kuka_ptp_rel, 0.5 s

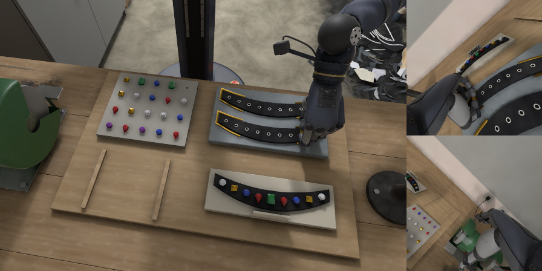R joints 121 65 -74 112 -89 100 -133, 451 -292 343, 0 0 -100, 100 0 0, 96, tips 15 -12 123, 21 106 124, 4 106 125, -13 107 122, -28 104 102. L joints 80 64 -88 115 53 -59 53, 548 257 31, 3 -1 -100, -99 13 -3, 2, tips 17 -34 106, 20 -57 108, 7 -45 63, -10 -43 56, -22 -42 51. Torso joints 574. Camera 863 32 585, -50 0 -87, 0 100 0

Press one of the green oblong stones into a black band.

R: PTP_REL {A1 0.00, A2 0.04, A3 0.01, A4 0.09, A5 0.01, A6 0.00, A7 0.05}
L: PTP_REL {A1 -0.03, A2 0.08, A3 0.01, A4 0.10, A5 -0.05, A6 0.01, A7 0.03}
L: GRIP(6.8)
L: SET_thumb({thumb_x -0.4, thumb_y 0.8, thumb_z -0.8})
L: SET_index({index_x -1.4, index_y -2.8, index_z -0.1})
L: SET_middle({middle_x 0.0, middle_y -0.1, middle_z 5.7})
L: SET_ring({ring_x 0.1, ring_y 1.8, ring_z 5.3})
L: SET_little({little_x 0.6, little_y 1.7, little_z 4.7})
